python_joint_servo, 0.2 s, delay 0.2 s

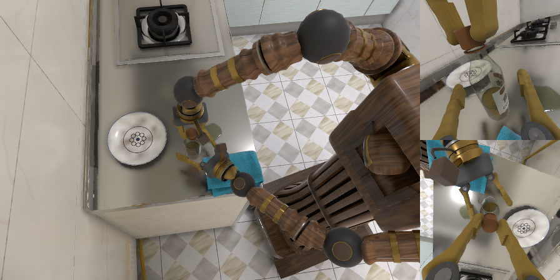R joints 131 -6 -16 82 21 -52 81, 543 -290 168, 0 0 -100, 98 -19 0, 28. L joints 58 -12 96 49 -10 -1 67, 542 -289 75, 43 -88 -19, -90 -44 0, 100. Torso joints 358. Camera 649 81 964, -17 -38 -91, -94 35 3
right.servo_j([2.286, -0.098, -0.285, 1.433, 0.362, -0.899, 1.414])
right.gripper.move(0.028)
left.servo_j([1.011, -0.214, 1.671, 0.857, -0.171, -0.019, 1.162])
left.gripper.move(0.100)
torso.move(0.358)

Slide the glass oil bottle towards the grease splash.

right.servo_j([2.279, -0.047, -0.309, 1.417, 0.342, -0.905, 1.375])
right.gripper.move(0.000)
left.servo_j([1.026, 0.079, 1.619, 1.341, -0.134, 0.176, 1.181])
